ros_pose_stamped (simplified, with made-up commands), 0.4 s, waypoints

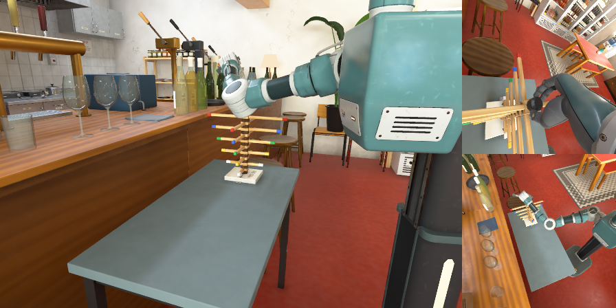R 368 -689 1056, 1 0 -100, -73 -68 -1, 24, tips 15 27 124, 24 67 125, 6 66 125, -10 42 57, -22 41 51. Base. Camera 263 592 1215, 13 -95 -28, -99 -13 1
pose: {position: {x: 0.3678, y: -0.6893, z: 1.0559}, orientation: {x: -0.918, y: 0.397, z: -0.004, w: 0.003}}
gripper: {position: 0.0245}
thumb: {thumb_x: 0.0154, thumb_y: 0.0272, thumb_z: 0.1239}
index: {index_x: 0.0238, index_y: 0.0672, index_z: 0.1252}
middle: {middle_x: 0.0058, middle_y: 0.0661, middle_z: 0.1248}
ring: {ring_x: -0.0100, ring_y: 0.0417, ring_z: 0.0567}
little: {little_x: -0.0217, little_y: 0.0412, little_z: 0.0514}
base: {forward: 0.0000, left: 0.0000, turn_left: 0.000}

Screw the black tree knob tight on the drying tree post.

pose: {position: {x: 0.3681, y: -0.6904, z: 1.0558}, orientation: {x: -0.761, y: 0.649, z: -0.002, w: 0.001}}
gripper: {position: 0.0255}
thumb: {thumb_x: 0.0158, thumb_y: 0.0262, thumb_z: 0.1239}
index: {index_x: 0.0233, index_y: 0.0681, index_z: 0.1253}
middle: {middle_x: 0.0059, middle_y: 0.0670, middle_z: 0.1248}
ring: {ring_x: -0.0100, ring_y: 0.0409, ring_z: 0.0565}
little: {little_x: -0.0218, little_y: 0.0404, little_z: 0.0512}
base: {forward: -0.0001, left: 0.0000, turn_left: 0.000}
